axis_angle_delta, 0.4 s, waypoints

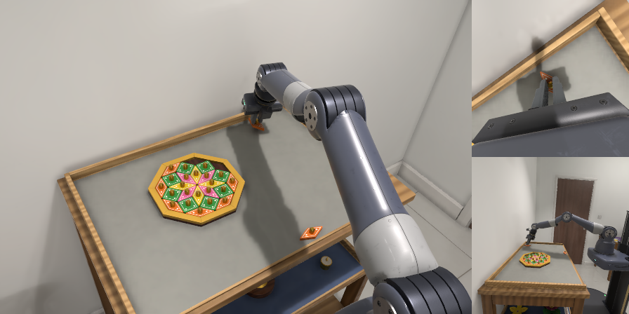R 787 -217 48, 39 -12 -91, -30 -95 0, 12. Base. Camera -41 414 831, 61 -41 -67, -53 -85 4

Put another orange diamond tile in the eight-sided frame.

position: -6.6 12.5 2.8; rotation: 0.03 0.01 1.00 8.0; gripper: 0.8
base: 0.0 0.0 0.0
